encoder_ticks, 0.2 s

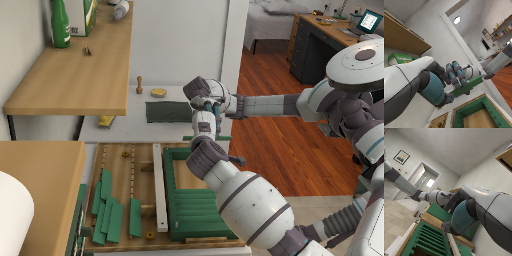R joints 90 47 -39 116 127 -47 -43, 631 -5 207, 1 76 -65, 0 65 76, 32, tips 22 32 153, 33 84 155, 9 84 155. L joints 106 52 -54 107 143 -48 -54, 673 32 234, -1 -74 -67, 0 67 -74, 28, tips 21 -34 153, 30 -82 155, 6 -82 155. Torso joints 274. Base. Camera 873 1059 825, -14 -87 -48, -99 12 7
3076,2579,1605,3367,3491,1512,1564,32,22,32,153,33,84,155,9,84,155,3252,2635,1429,3270,3677,1506,1437,28,21,-34,153,30,-82,155,6,-82,155,274,0,0,2048

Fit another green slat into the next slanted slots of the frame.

3076,2579,1605,3367,3491,1512,1564,17,24,40,151,33,79,154,9,80,153,3240,2626,1429,3272,3673,1510,1429,28,21,-34,153,30,-82,155,6,-82,155,274,0,0,2048
